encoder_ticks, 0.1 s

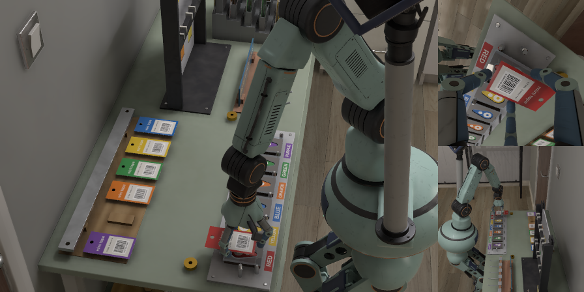R joints -44 19 131 -16 24 57, 239 252 866, 1 0 -100, 100 1 1, 76, tips 0 -46 147, 40 23 147, -40 23 147. Torso joints 255. Base. Camera 87 1254 2121, 15 -71 -68, -98 -20 0
1549,2267,3539,1868,2320,2701,76,0,-46,147,40,23,147,-40,23,147,255,0,0,2048

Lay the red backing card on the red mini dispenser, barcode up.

1522,2270,3562,1857,2299,2741,74,0,-45,147,39,23,147,-39,22,147,255,0,0,2048
